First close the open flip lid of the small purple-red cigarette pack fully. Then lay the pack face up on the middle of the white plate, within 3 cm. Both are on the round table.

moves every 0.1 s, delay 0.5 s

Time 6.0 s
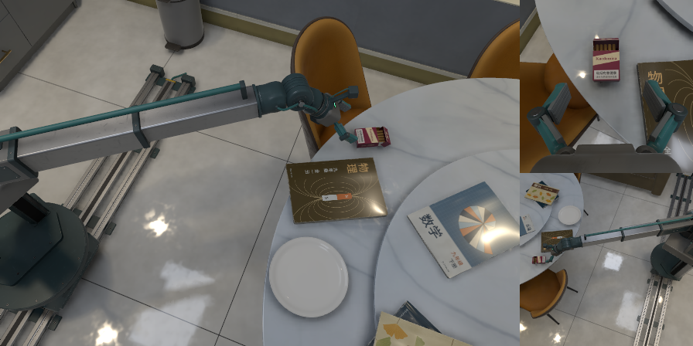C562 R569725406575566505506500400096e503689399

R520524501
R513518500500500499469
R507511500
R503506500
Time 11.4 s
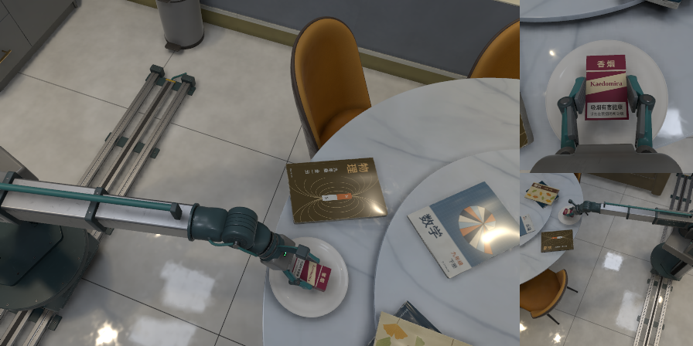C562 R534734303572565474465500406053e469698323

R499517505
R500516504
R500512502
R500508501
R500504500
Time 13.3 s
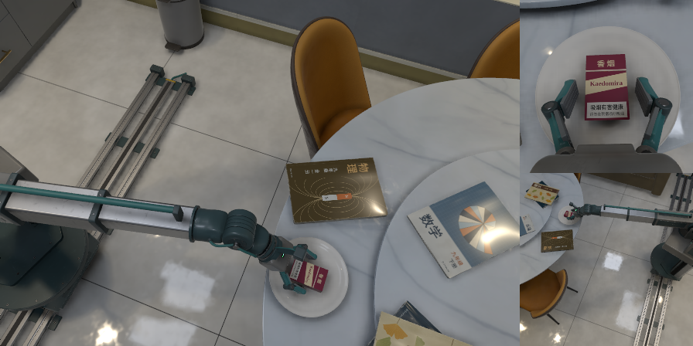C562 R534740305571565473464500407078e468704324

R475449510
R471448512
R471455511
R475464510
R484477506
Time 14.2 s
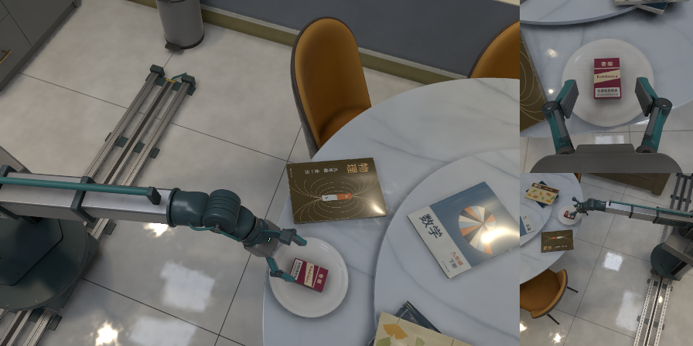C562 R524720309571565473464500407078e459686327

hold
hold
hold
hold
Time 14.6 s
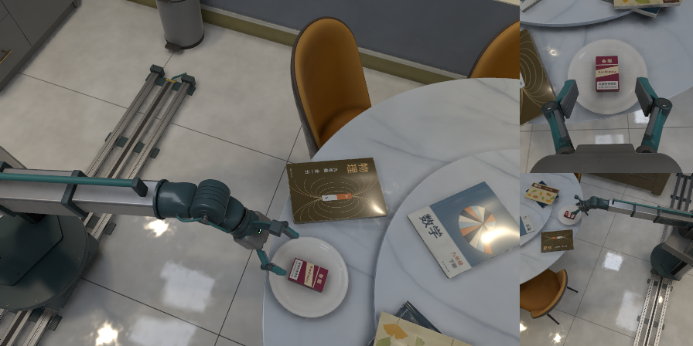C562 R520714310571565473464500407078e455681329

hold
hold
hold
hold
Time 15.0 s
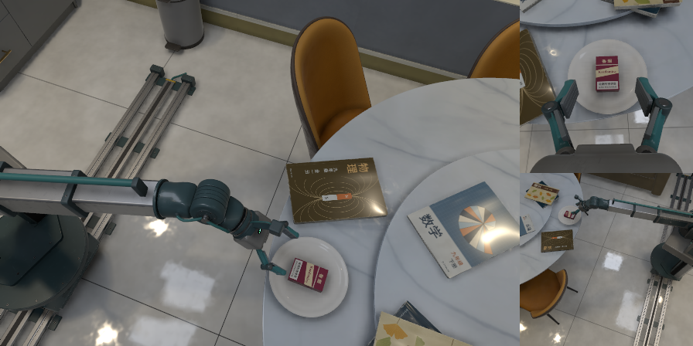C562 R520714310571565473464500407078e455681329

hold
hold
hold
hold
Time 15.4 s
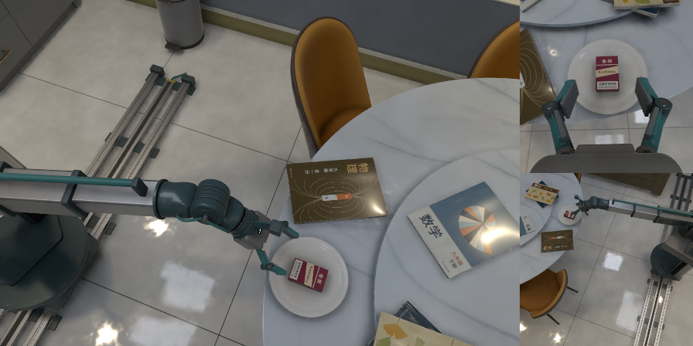C562 R520714310571565473464500407078e455681329

done
